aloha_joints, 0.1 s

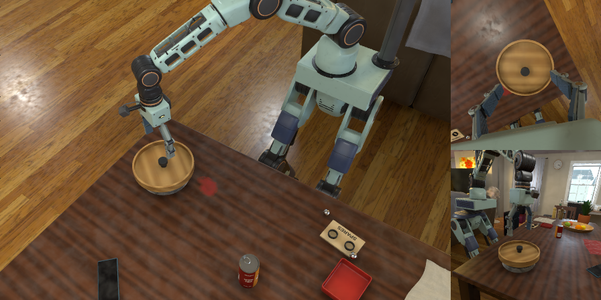R joints 26 54 -4 64 3 62 167, 590 -304 167, 0 -1 -100, -30 -96 1, 116. Torso joints 334. Camera 1171 373 1147, -52 -38 -76, -58 81 -1
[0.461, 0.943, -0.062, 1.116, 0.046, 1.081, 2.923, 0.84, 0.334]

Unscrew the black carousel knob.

[0.432, 0.980, -0.115, 1.128, 0.100, 1.037, 2.930, 0.55, 0.335]
